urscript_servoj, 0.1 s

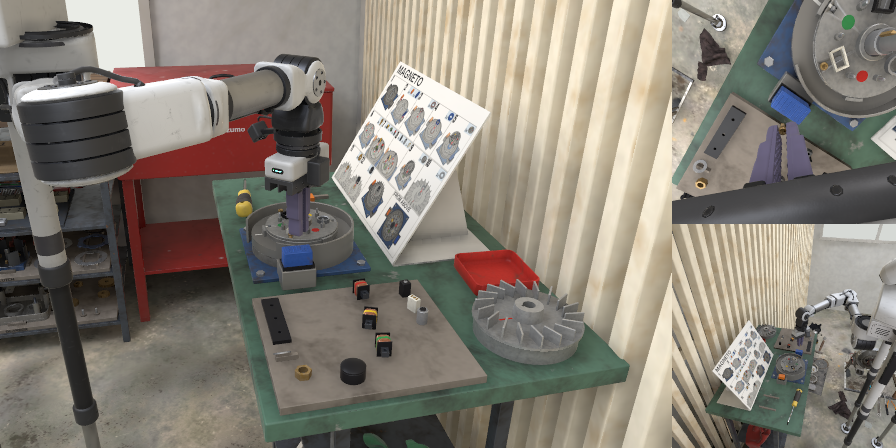R joints 69 99 -86 133 -81 87 -88, 588 -10 101, 0 -1 -100, 46 89 0, 8. Torso joints 661. Base. Camera 636 -888 519, 1 90 -43, 100 0 2
servoj([1.2027, 1.7287, -1.5004, 2.3259, -1.4127, 1.5174, -1.5373])
rq_move(237)
set_torso([0.661])
set_base([0.000, 0.000, 0.0000])

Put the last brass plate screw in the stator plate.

servoj([1.0857, 1.7303, -1.4946, 2.2792, -1.4067, 1.5238, -1.6294])
rq_move(255)
set_base([0.000, 0.000, 0.0003])
